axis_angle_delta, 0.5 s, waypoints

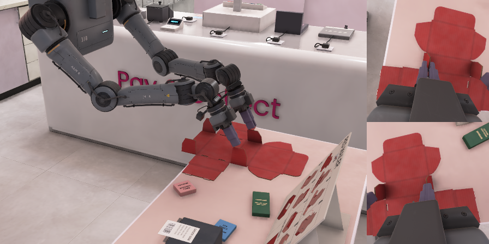R 722 -84 81, 54 1 -84, 1 -100 0, 0. L 724 81 78, 49 -1 -87, 1 -100 2, 8. Base. Camera 1163 -1378 795, -40 81 -43, 89 45 1

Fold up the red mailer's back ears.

right position: -2.9 -1.4 2.7; rotation: -0.02 1.00 0.00 12.3; gripper: 0.0
left position: -0.2 1.6 1.1; rotation: -0.10 1.00 -0.01 18.5; gripper: 3.0
